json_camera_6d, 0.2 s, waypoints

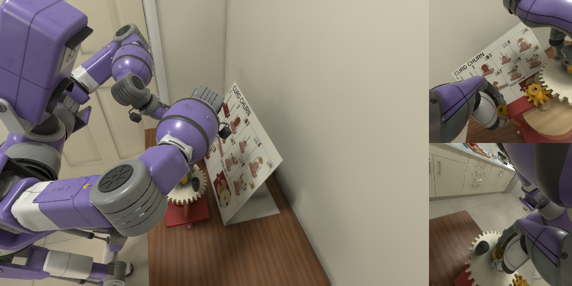R -87 95 691, 6 71 70, -84 41 -35, 23, tips 15 27 125, 24 64 126, 6 65 126, -10 40 66. L -125 -12 824, 0 74 68, -95 21 -23, 22, tips 16 -28 125, 24 -65 125, 6 -64 125, -10 -40 66. Base. Camera 740, 0 -74 -68
{"right": {"position": [-0.087, 0.095, 0.691], "rotation": [0.537, 0.569, -0.623, -0.842, 0.412, -0.349], "gripper": 0.023, "thumb": [0.015, 0.027, 0.125], "index": [0.024, 0.064, 0.126], "middle": [0.006, 0.065, 0.126], "ring": [-0.010, 0.040, 0.066]}, "left": {"position": [-0.125, -0.012, 0.824], "rotation": [0.316, 0.642, -0.699, -0.949, 0.214, -0.232], "gripper": 0.022, "thumb": [0.016, -0.028, 0.125], "index": [0.024, -0.065, 0.125], "middle": [0.006, -0.064, 0.125], "ring": [-0.010, -0.040, 0.066]}, "base": [0.000, 0.000, 0.000]}

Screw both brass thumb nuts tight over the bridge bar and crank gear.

{"right": {"position": [-0.087, 0.096, 0.691], "rotation": [0.279, 0.648, -0.709, -0.958, 0.238, -0.159], "gripper": 0.004, "thumb": [0.019, 0.060, 0.111], "index": [0.021, 0.048, 0.120], "middle": [0.005, 0.051, 0.119], "ring": [-0.010, 0.040, 0.063]}, "left": {"position": [-0.124, -0.012, 0.824], "rotation": [0.037, 0.673, -0.739, -0.999, 0.023, -0.028], "gripper": 0.004, "thumb": [0.017, -0.054, 0.115], "index": [0.022, -0.052, 0.122], "middle": [0.005, -0.053, 0.120], "ring": [-0.010, -0.040, 0.064]}, "base": [0.000, 0.000, 0.000]}
